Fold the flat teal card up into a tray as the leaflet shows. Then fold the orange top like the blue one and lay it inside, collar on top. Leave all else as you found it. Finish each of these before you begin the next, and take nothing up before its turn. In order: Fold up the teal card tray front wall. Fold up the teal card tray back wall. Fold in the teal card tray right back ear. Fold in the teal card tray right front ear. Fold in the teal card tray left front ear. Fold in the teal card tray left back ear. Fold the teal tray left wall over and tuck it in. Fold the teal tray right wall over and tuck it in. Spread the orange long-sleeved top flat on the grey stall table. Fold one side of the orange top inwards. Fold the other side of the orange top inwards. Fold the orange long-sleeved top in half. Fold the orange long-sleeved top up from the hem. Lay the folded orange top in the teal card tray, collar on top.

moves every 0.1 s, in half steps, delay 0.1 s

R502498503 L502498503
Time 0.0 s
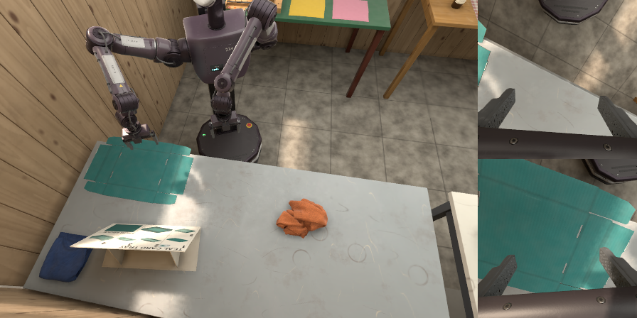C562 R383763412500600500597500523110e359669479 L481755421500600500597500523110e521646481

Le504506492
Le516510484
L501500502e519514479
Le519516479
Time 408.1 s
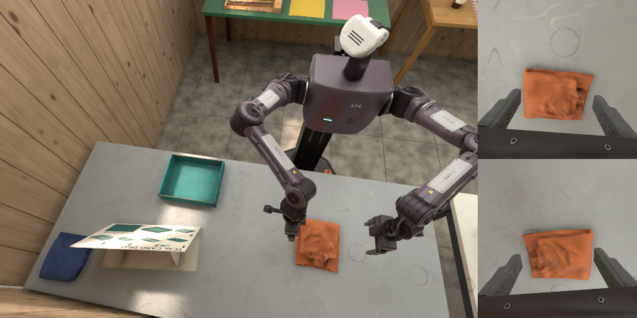C562 R547754311514599497518500598095e505669379 L616754299486599502483500401095e680671348

hold
R501502504 L500502503
R500516503e510518493 L500516503e490518497
R501534502e510536493 L500532503e490536497
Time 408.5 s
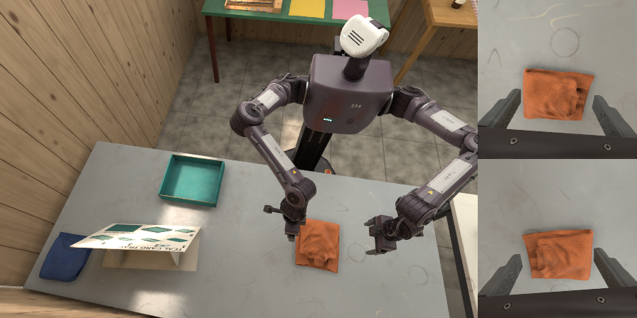C562 R548755311514599497518500598095e505669379 L616755299486599502483500401095e680671348

R501544502e507548493 L501544502e492546496
R501548502e504548492 L500550500e492548496
R500546503500500500500e505546494 L500548503e492546496
R500542503e505544494 L501540504e492544496
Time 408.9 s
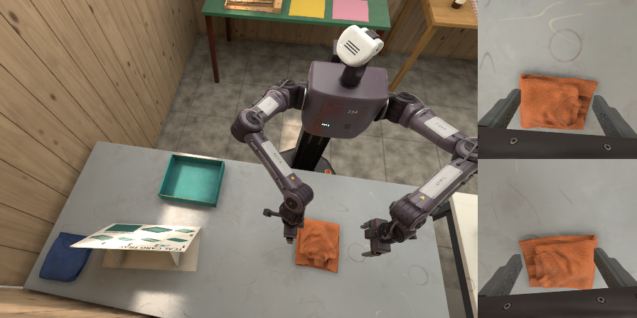C562 R548765311514599497518500598095e505678379 L616766298486599503483500401095e679680348

R501532504e507540495 L501532504e493540497
R501518504e508530497 L500520503e492530499
R500504503
hold
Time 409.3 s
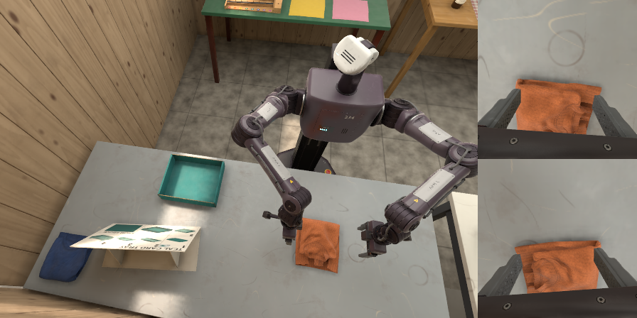C562 R548771311514599497518500598095e505686379 L616772299486599502483500401095e679688348

hold
hold
L501500502
R510504490503500500495 L489504495502500499496
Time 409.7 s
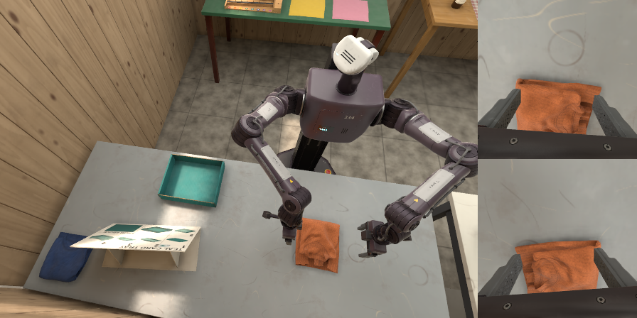C562 R547771311514599497518500598095e505686379 L616771299486599502483500401095e679688348

R528512473 L467512484503500498500
R535522460506498501490 L453520475505502497491
R537526459507498500500 L449524473505502497500
R538528461506500501484 L451530476506500498495
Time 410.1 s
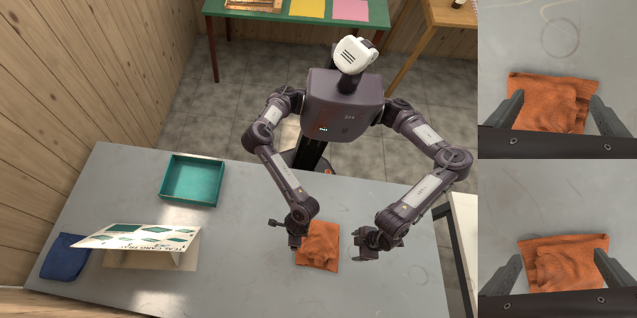C562 R553775304513599501517496599091e514689373 L609775294488599506482503402086e670690345

R535534463506500501500 L456534480506500498500
R531538468507500500494 L462536481505500497494
R527542476507500500500 L467540484505500497500
R520544483506498501493 L476544490506502498494
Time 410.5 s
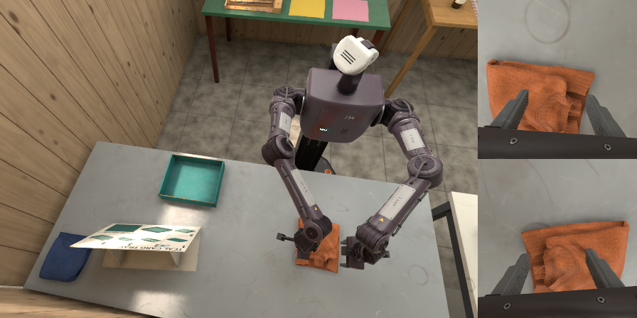C562 R561783295513599508517490598073e532696364 L599783288490599511482509402075e651696342

R513546491506498501500 L485546496506502498500
R508546497506500501500 L491546501503500498500
R504546502 L497548502
R500546507 L501548504
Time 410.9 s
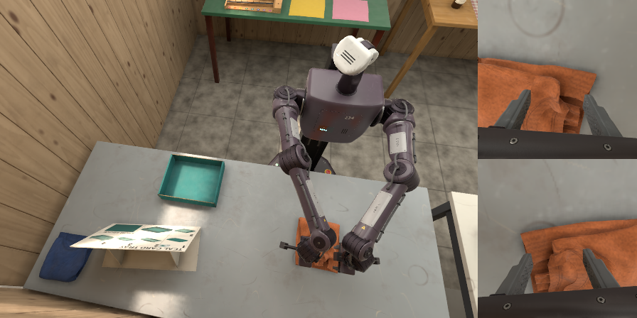C562 R563794293513598513516486598066e547707361 L596794287492599515482513403069e637706343

R497548507 L502546506500500500500
R497536507 L502536506
R500516507 L502516506
hold
